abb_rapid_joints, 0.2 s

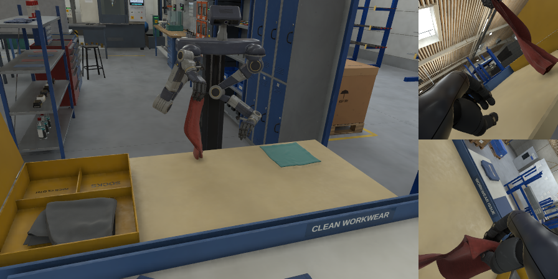R joints 50 56 -31 126 54 -112 -2, 429 -253 352, 24 -16 -96, 87 47 14, 2, tips 16 40 122, 21 56 124, 4 58 125, -13 54 122, -28 56 109. L joints 72 -46 -21 104 70 -86 -118, 346 44 76, 57 -48 -67, -51 43 -75, 12, tips 15 -33 124, 21 -60 125, 4 -60 125, -13 -61 122, -28 -63 109. Torso joints 631. Base. Camera 1884 -646 809, -87 28 -41, 29 96 4
T_ROB_R: MoveAbsJ [50.2,55.6,-31.5,126.5,53.5,-111.9,-2.5], vmax, fine, tool0;
T_ROB_R: g_MoveTo 2.3;
T_ROB_R: Set_thumb [15.7,39.9,122.3];
T_ROB_R: Set_index [21.2,56.2,124.5];
T_ROB_R: Set_middle [4.2,58.2,124.8];
T_ROB_R: Set_ring [-12.8,53.8,121.9];
T_ROB_R: Set_little [-27.8,56.1,109.2];
T_ROB_L: MoveAbsJ [71.6,-45.8,-20.9,104.3,69.8,-86.4,-118.3], vmax, fine, tool0;
T_ROB_L: g_MoveTo 11.9;
T_ROB_L: Set_thumb [14.9,-33.2,124.1];
T_ROB_L: Set_index [20.9,-59.9,125.1];
T_ROB_L: Set_middle [4.1,-60.4,125.4];
T_ROB_L: Set_ring [-12.6,-61.0,121.7];
T_ROB_L: Set_little [-27.8,-62.6,109.4];
Set_torso [630.8];
Set_base [0.0,0.0,0.0];

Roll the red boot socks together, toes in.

T_ROB_R: MoveAbsJ [51.5,56.7,-33.8,127.1,53.1,-111.2,0.6], vmax, fine, tool0;
T_ROB_R: g_MoveTo 0.0;
T_ROB_R: Set_thumb [15.7,42.8,121.3];
T_ROB_R: Set_index [20.9,54.5,123.5];
T_ROB_R: Set_middle [4.2,57.8,124.7];
T_ROB_R: Set_ring [-12.8,53.7,121.9];
T_ROB_L: MoveAbsJ [71.6,-45.7,-20.8,104.1,69.8,-86.4,-118.4], vmax, fine, tool0;
T_ROB_L: g_MoveTo 11.8;
T_ROB_L: Set_thumb [15.0,-33.0,124.1];
T_ROB_L: Set_index [20.7,-60.1,124.6];
T_ROB_L: Set_middle [4.1,-60.4,124.8];
T_ROB_L: Set_ring [-12.6,-60.4,121.7];
T_ROB_L: Set_little [-27.0,-62.9,108.7];
Set_base [0.0,-0.1,0.0];
